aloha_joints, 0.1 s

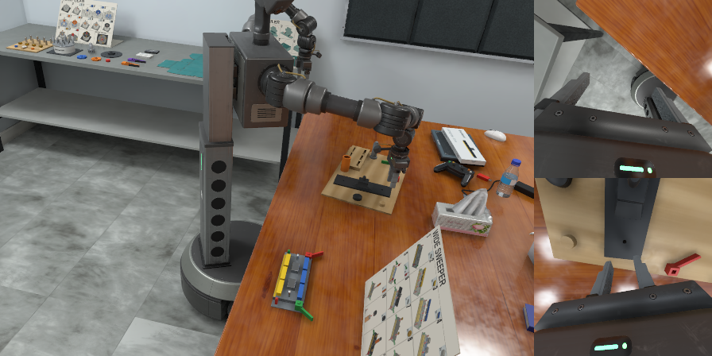R joints 87 39 -104 89 -75 -2 153, 546 -319 60, 0 0 -100, 23 97 0, 36. L joints -33 127 10 120 -51 13 139, 401 476 192, 0 0 -100, 0 -100 0, 110. Torso joints 697. Base. Camera -354 -1651 975, 23 82 -53, 97 -23 7
[-0.570, 2.221, 0.168, 2.098, -0.882, 0.231, 2.428, 1.00, 1.519, 0.679, -1.807, 1.550, -1.302, -0.029, 2.676, 0.33, 0.697, 0.000, 0.000, 0.000]

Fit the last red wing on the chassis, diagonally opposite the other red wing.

[-0.561, 2.221, 0.167, 2.097, -0.886, 0.238, 2.426, 1.00, 1.552, 0.530, -1.857, 1.374, -1.278, 0.047, 2.763, 0.33, 0.694, 0.000, 0.000, 0.000]
